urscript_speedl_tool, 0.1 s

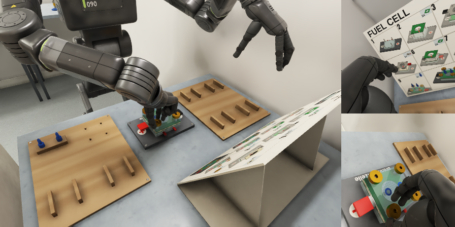R -29 386 429, 1 100 0, 40 0 91, 27, tips 15 25 124, 24 68 126, 6 68 125, -10 40 66, -21 39 60. L 241 211 490, -1 100 0, -80 0 59, 96, tips 15 12 123, 21 -106 124, 4 -106 125, -13 -107 122, -28 -105 102. Base. Camera 446, 2 64 77, 100 -3 0

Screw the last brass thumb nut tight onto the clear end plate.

speedl(in_tool([0.000, 0.000, 0.000, 0.01, 0.00, 0.24]), a=5) # right
rq_move(204) # right
set_thumb([0.000, 0.018, 0.000]) # right
set_index([0.000, -0.017, 0.000]) # right
set_middle([0.000, -0.020, 0.000]) # right
set_ring([0.000, 0.000, 0.000]) # right
set_little([0.000, 0.000, 0.000]) # right
speedl(in_tool([0.000, 0.000, 0.000, 0.00, 0.00, 0.00]), a=5) # left
rq_move(0) # left
set_thumb([0.000, 0.000, 0.000]) # left
set_index([0.000, 0.000, 0.000]) # left
set_middle([0.000, 0.000, 0.000]) # left
set_ring([0.000, 0.000, 0.000]) # left
set_little([0.000, 0.000, 0.000]) # left
set_base([0.000, 0.000, 0.00])
